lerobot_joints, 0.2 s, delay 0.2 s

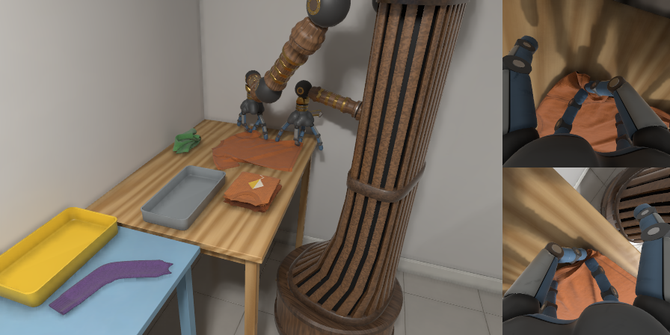R joints -5 -18 -4 119 -1 -101 -96, 397 -186 822, 0 0 -100, -26 97 0, 1, tips 0 -12 174, 115 0 177, 0 9 173, -116 0 177. L joints -16 38 -36 55 21 -87 122, 671 -143 833, 0 0 -100, -21 -98 0, 0, tips 0 11 175, 116 0 177, 0 -9 173, -116 1 176. Torso joints 529. Base. Camera -482 1291 1580, 55 -69 -47, -77 -63 2
{"right_j1.pos": -5.4, "right_j2.pos": -17.5, "right_j3.pos": -3.6, "right_j4.pos": 118.6, "right_j5.pos": -1.2, "right_j6.pos": -100.9, "right_j7.pos": -96.2, "right_grip.pos": 1, "right_thumb_x.pos": 0.0, "right_thumb_y.pos": -12.1, "right_thumb_z.pos": 174.0, "right_index_x.pos": 115.1, "right_index_y.pos": 0.0, "right_index_z.pos": 177.0, "right_middle_x.pos": 0.4, "right_middle_y.pos": 9.0, "right_middle_z.pos": 172.6, "right_ring_x.pos": -116.0, "right_ring_y.pos": 0.1, "right_ring_z.pos": 177.1, "left_j1.pos": -15.9, "left_j2.pos": 37.9, "left_j3.pos": -35.7, "left_j4.pos": 54.9, "left_j5.pos": 20.9, "left_j6.pos": -87.2, "left_j7.pos": 122.3, "left_grip.pos": 0, "left_thumb_x.pos": 0.0, "left_thumb_y.pos": 11.1, "left_thumb_z.pos": 175.1, "left_index_x.pos": 116.1, "left_index_y.pos": -0.1, "left_index_z.pos": 176.7, "left_middle_x.pos": -0.2, "left_middle_y.pos": -8.8, "left_middle_z.pos": 173.3, "left_ring_x.pos": -116.3, "left_ring_y.pos": 0.5, "left_ring_z.pos": 176.5, "t1.pos": 528.8, "forward.pos": 0.0, "left.pos": 0.0, "turn_left.pos": 0.0}

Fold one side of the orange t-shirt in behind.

{"right_j1.pos": -5.6, "right_j2.pos": -17.5, "right_j3.pos": -3.9, "right_j4.pos": 120.0, "right_j5.pos": -1.3, "right_j6.pos": -102.4, "right_j7.pos": -95.8, "right_grip.pos": 0, "right_thumb_x.pos": 0.0, "right_thumb_y.pos": -8.9, "right_thumb_z.pos": 172.9, "right_index_x.pos": 115.9, "right_index_y.pos": 0.0, "right_index_z.pos": 177.1, "right_middle_x.pos": 0.4, "right_middle_y.pos": 3.4, "right_middle_z.pos": 169.9, "right_ring_x.pos": -115.5, "right_ring_y.pos": 0.1, "right_ring_z.pos": 177.3, "left_j1.pos": -14.3, "left_j2.pos": 36.3, "left_j3.pos": -34.9, "left_j4.pos": 60.2, "left_j5.pos": 19.6, "left_j6.pos": -91.0, "left_j7.pos": 125.8, "left_grip.pos": 0, "left_thumb_x.pos": 0.0, "left_thumb_y.pos": 6.3, "left_thumb_z.pos": 172.3, "left_index_x.pos": 116.0, "left_index_y.pos": 0.0, "left_index_z.pos": 176.6, "left_middle_x.pos": -0.2, "left_middle_y.pos": -1.9, "left_middle_z.pos": 169.2, "left_ring_x.pos": -115.9, "left_ring_y.pos": 0.4, "left_ring_z.pos": 176.7, "t1.pos": 528.9, "forward.pos": -0.1, "left.pos": 0.0, "turn_left.pos": 0.0}
